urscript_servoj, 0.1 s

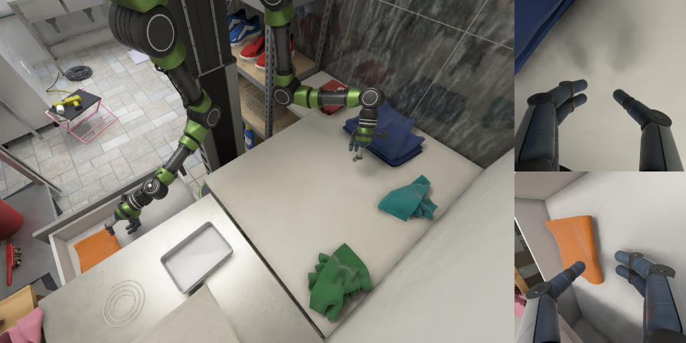R joints 71 -23 97 -98 -21 -77, 142 -609 810, -2 -62 -79, 3 78 -62, 42, tips 0 -30 146, 12 29 147, -12 30 147. L joints 22 2 109 36 -92 121, 489 314 922, 0 0 -100, 71 -71 0, 37, tips 0 27 146, 12 -26 147, -12 -26 146. Torso joints 688. Base. Camera 757 -376 1710, -46 33 -82, 61 80 -2
servoj([1.2339, -0.4049, 1.7001, -1.7155, -0.3701, -1.3353]) # right
rq_move(170) # right
set_thumb([0.000, -0.030, 0.146]) # right
set_index([0.012, 0.029, 0.147]) # right
set_middle([-0.012, 0.030, 0.147]) # right
servoj([0.3812, 0.0423, 1.8978, 0.6351, -1.6127, 2.1125]) # left
rq_move(181) # left
set_thumb([0.000, 0.027, 0.146]) # left
set_index([0.012, -0.026, 0.147]) # left
set_middle([-0.012, -0.026, 0.146]) # left
set_torso([0.688])
set_base([0.000, 0.000, 0.0000])

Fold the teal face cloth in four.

servoj([1.2022, -0.4403, 1.8108, -1.3461, -0.4253, -1.6876]) # right
rq_move(169) # right
set_thumb([0.000, -0.031, 0.145]) # right
set_index([0.012, -0.027, 0.147]) # left
set_middle([-0.012, -0.026, 0.147]) # left
set_base([0.000, 0.000, 0.0001])
